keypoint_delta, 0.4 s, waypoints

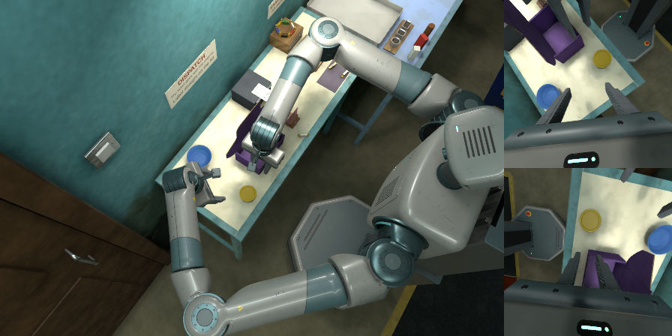R 50 1129 424, -1 100 0, -84 0 54, 38. L -102 1117 347, 29 93 24, 44 9 -89, 84. Base. Camera 2083, 2 94 35, 100 -2 0

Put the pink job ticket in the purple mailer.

R574471636495500504509500496 L586493520422512450514515472 B500500500
